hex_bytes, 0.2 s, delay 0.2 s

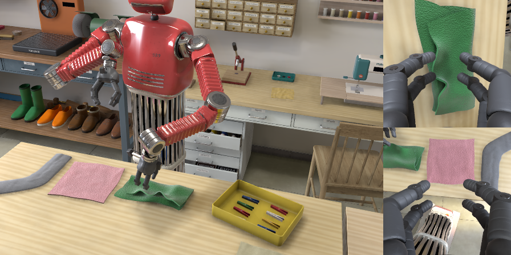R -359 793 1627, -10 82 -56, -99 0 17, 49, tips 18 -33 146, 18 32 147, -18 33 147, -18 -33 147. L -158 980 1328, -14 93 32, 39 -25 89, 35, tips 19 26 147, 18 -25 146, -18 -26 146, -18 25 146. Camera 1074, 1 49 87, 100 -2 0

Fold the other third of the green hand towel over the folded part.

8008008008008008009C18008008008008008008008008008008008008787A98C470486F7FBB85800800800800800800800800800800800800
